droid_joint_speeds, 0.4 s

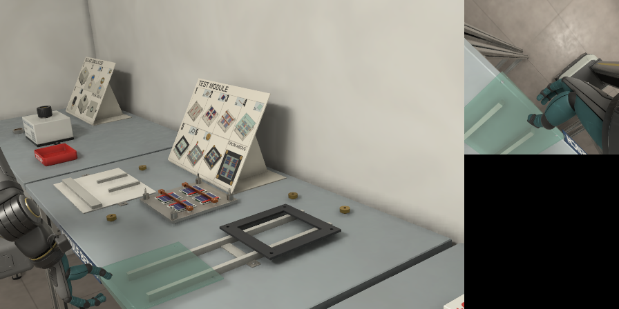R joints 83 30 2 104 36 48 73, 239 -414 36, 90 0 -44, -44 0 -90, 32, tips 13 18 104, 17 61 105, 4 62 105. Torso joints 526. Base. Camera -4 -1323 565, 50 81 -30, 84 -54 -8

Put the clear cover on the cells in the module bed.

[0.08, 0.00, 0.11, 0.15, 0.29, -0.16, -0.12, 0.61, 0.000, 0.000, 0.000, 0.000, 0.000, 0.000, 0.000, 0.000, 0.000, 0.000, 0.000, 0.000, 0.000]
